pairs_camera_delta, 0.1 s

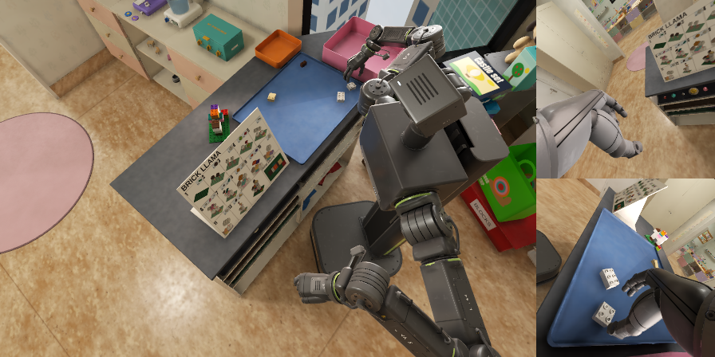R 397 -473 1421, 5 45 89, -91 40 -14, 54, tips 13 6 105, 20 73 105, 5 73 105, -8 34 56, -17 33 50. L 104 264 752, 6 44 89, 99 7 -10, 30, tips 13 -10 104, 12 -69 105, 5 -37 63, -8 -34 55, -17 -32 50. Base. Camera 1157, -6 -45 -89

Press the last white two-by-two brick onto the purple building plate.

R: position x=+0 y=+13 z=+24 rotation rx=+0.0 ry=+0.2 rz=+0.5 grip=-9 thumb thumb_x=+0 thumb_y=+4 thumb_z=+0 index index_x=+0 index_y=-5 index_z=+0 middle middle_x=+0 middle_y=-5 middle_z=+0 ring ring_x=-1 ring_y=+0 ring_z=+0 little little_x=-1 little_y=+0 little_z=+0 | L: position x=+0 y=+0 z=+0 rotation rx=+0.0 ry=+0.0 rz=+0.0 grip=+1 thumb thumb_x=-1 thumb_y=+0 thumb_z=+1 index index_x=+0 index_y=+0 index_z=+0 middle middle_x=+0 middle_y=+0 middle_z=+0 ring ring_x=+0 ring_y=+0 ring_z=-1 little little_x=+0 little_y=+0 little_z=+0 | base forward=+0 left=+0 turn_left=+0.0
